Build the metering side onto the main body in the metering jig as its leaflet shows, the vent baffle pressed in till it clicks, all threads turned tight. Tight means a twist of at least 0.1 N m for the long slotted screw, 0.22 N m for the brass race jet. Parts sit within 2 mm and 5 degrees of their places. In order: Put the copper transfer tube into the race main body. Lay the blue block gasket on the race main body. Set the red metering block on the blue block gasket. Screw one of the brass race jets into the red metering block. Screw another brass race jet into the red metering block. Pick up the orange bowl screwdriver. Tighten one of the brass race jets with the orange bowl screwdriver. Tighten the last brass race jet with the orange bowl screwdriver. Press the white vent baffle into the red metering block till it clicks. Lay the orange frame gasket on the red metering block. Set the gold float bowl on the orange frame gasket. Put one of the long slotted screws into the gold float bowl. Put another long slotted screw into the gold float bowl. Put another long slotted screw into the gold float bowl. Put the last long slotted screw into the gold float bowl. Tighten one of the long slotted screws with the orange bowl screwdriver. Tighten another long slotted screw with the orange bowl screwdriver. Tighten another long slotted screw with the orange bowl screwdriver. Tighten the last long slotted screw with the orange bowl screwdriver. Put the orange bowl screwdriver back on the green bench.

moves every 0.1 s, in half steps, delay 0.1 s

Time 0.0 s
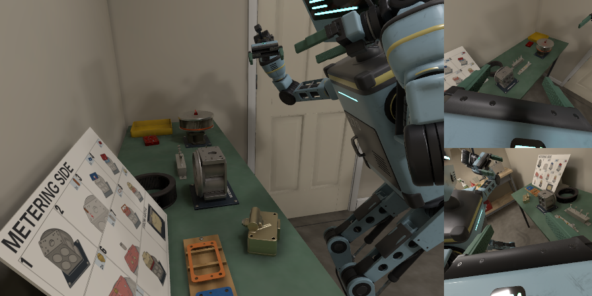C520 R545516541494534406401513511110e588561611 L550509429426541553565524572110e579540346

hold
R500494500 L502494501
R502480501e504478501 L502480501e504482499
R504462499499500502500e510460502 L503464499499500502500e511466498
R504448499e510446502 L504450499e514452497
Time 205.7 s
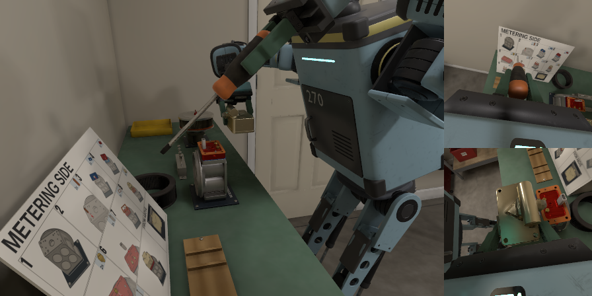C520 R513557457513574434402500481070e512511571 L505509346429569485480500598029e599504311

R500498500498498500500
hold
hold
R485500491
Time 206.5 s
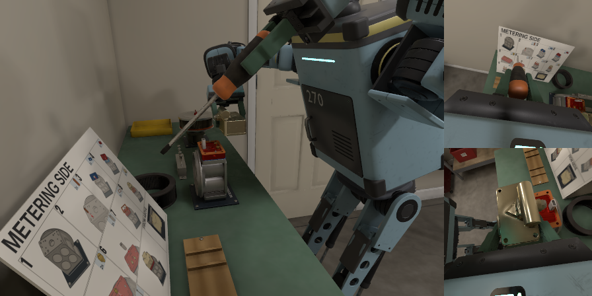C520 R503557452513573433402500480070e508513565 L505509346429569485480500598029e599504311

R444502466e477502462
R450510470e480504467
R460516477498500502500e484510471
R477522488e491514483
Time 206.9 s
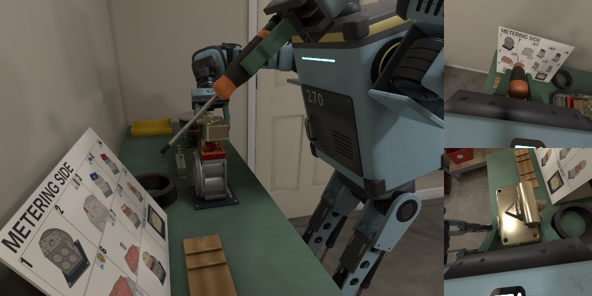C520 R492560445513573433402499480070e503514558 L505510346429569485480500598029e599504311

R492522497e498512496
R500518500
R502512500
hold
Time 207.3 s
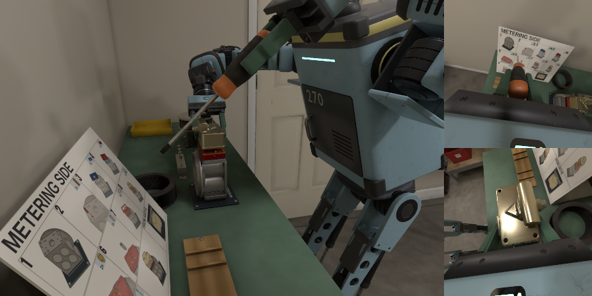C520 R491564445513573433402499481070e503516557 L505509346429569485480500598029e599504311

hold
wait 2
R500502502
R500506500
R500508500
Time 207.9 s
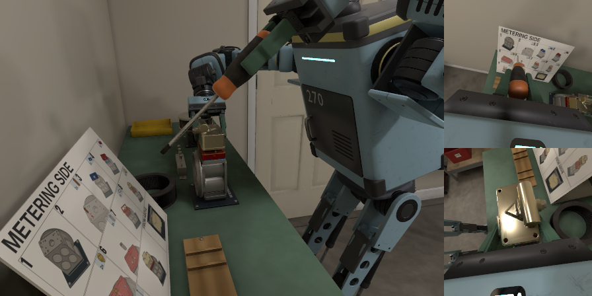C520 R491565445513573433402499480070e503517557 L505509346429569485480500598029e599504311

R502506500
R502506502498498500500
R502506500
R502506500
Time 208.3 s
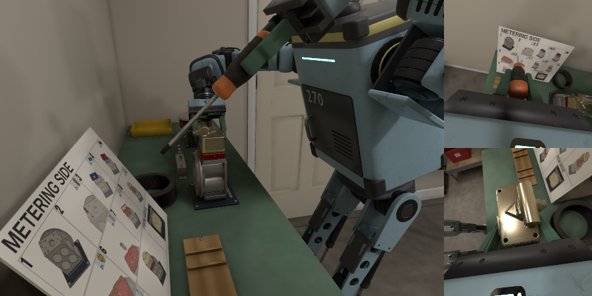C520 R491567445513572432402499480070e503518557 L505509346429569485480500598029e599504311

R502508500
R500498500
hold
hold
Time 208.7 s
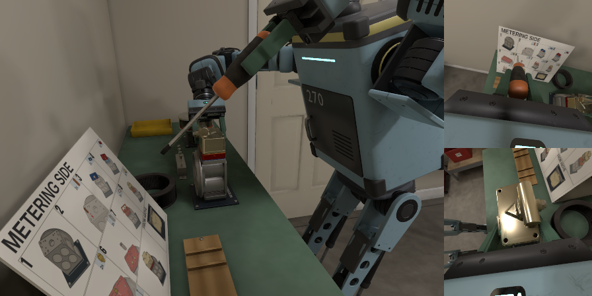C520 R491567445513573433402499480070e503518557 L505510346429569485480500598029e599504311

hold
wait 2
R500498500500500500522
R500500500
hold
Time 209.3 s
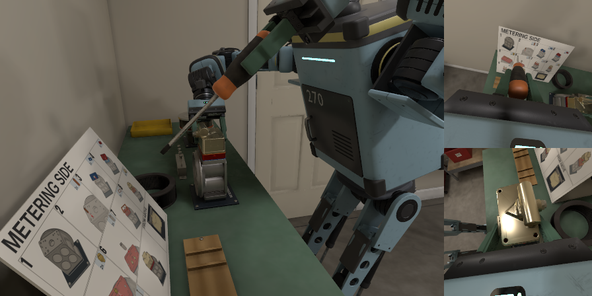C520 R491566445513573433402499480087e503518557 L505509346429569485480500598029e599504311

hold
hold
hold
R500486502
R500470506
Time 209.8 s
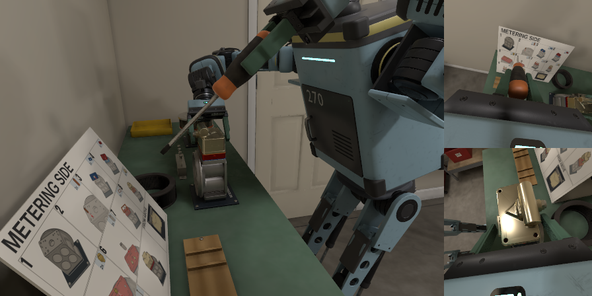C520 R491567445513573433402499480092e503518557 L505509346429569485480500598029e599504311

R499454510
R499446512
R497442512
R493446514504498500460
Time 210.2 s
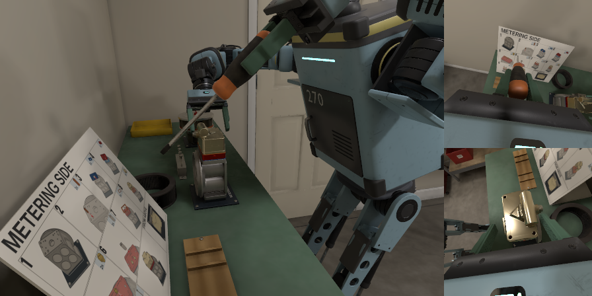C520 R491556447513573433402499480092e504513559 L505509346429569485480500598029e599504311

R474462530519486513460
R452482551538474527460e493450479
R437502566544468529460e492456475
R429520575544468525466e492470475
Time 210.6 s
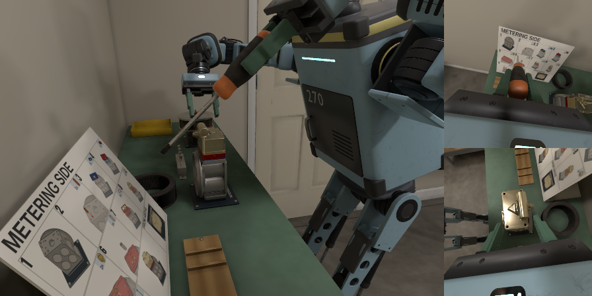C520 R484549455510585449406491467049e503505556 L505509346429568485480500598029e599504311

R429544575543470521500
R433556569539472519500
R444574560537474515500
R454582549535476511500
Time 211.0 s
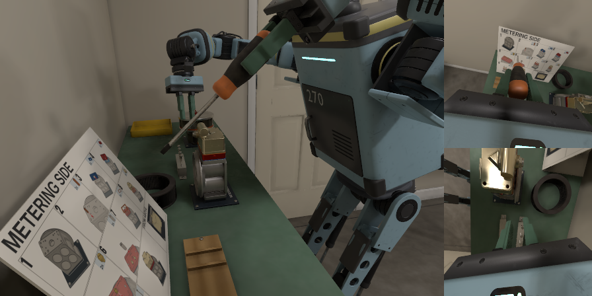C520 R469559470505597478417491444022e501505551 L505509346429569485480500598029e599504311

R467582536530478508500
R478572525522484508500
R487552517514490505500
R493532510510494503500e495502488
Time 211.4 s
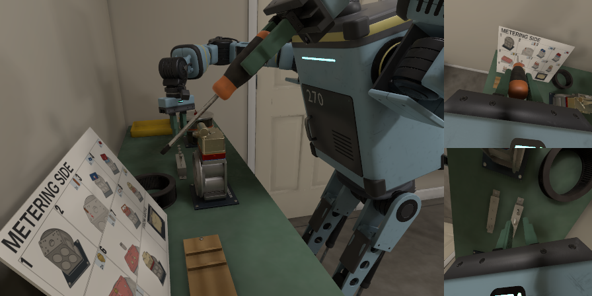C520 R463575477501600497426499432022e498509546 L505509346429569485480500598029e599504311

R498514506
R500504500502498500500
hold
R500500500
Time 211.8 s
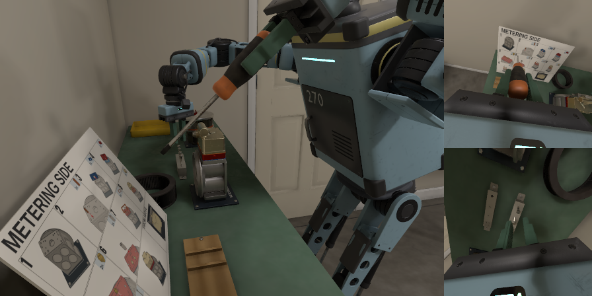C520 R462578478501600500428501431022e498509545 L505509346429569485480500598029e599504311

hold
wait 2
R502512498
R502528496500500502500
R502542494
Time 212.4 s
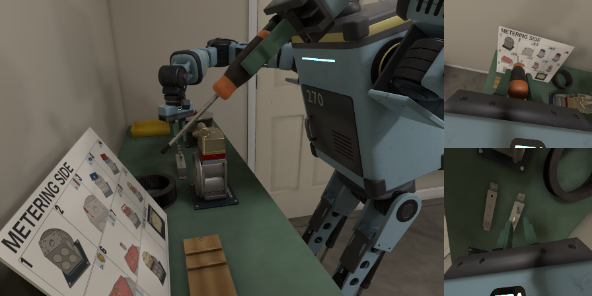C520 R462580478501600500428501431022e498510545 L505509346429569485480500598029e599504311

R502544494
R502540496
R500530498
R500522500
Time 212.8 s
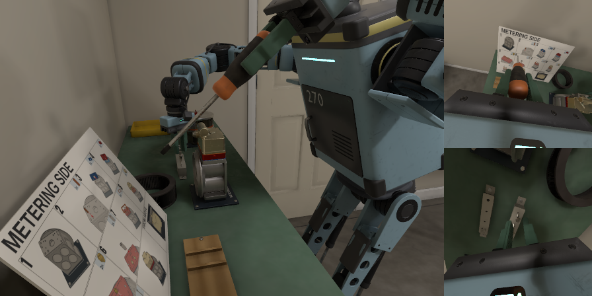C520 R462589477500600500428500431022e497514543 L505509346429569485480500598029e599504311

R500516500498500500500
R500510500
R500506500
hold
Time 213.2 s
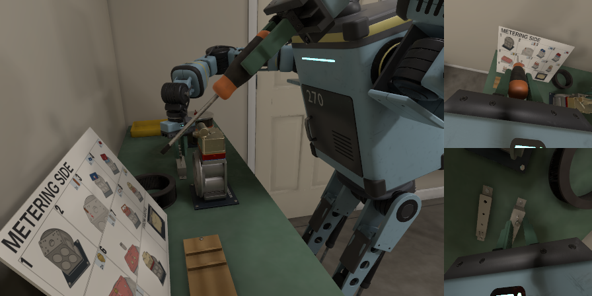C520 R462592477500600499428500431022e497516543 L505509346429569485480500598029e599504311

hold
hold
R500500500500500500478
hold
hold
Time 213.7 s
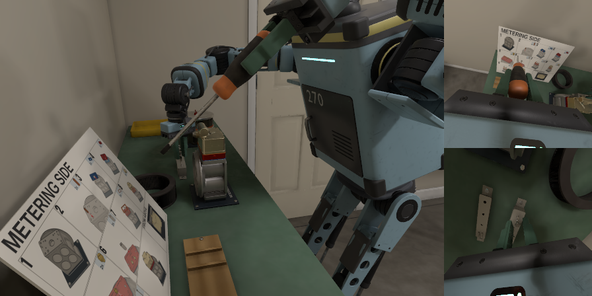C520 R462592477500600499428500431010e497516543 L505509346429569485480500598029e599504311

hold
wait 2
R500492500
R500476500
R500460500
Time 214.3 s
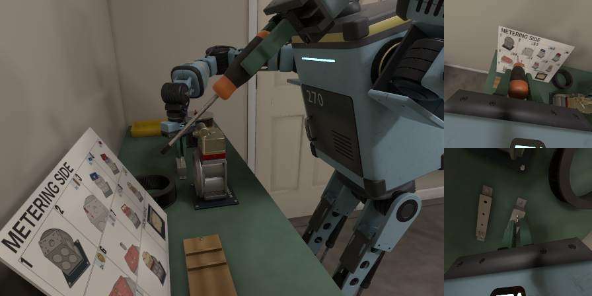C520 R462590477500600500428500431010e497515544 L505509346429569485480500598029e599504311

R500448500
R504432494500502500500
R507412486500506500500e502454496
R510400479500510500500e503444490
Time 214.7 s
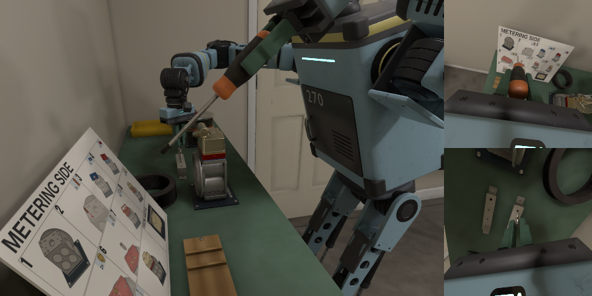C520 R463575476500600499427499432010e498507545 L505509346429569485480500598029e599504311

R512396477500512500500
R516398473500512498500
R518400467500512498500
R519404461500512500500
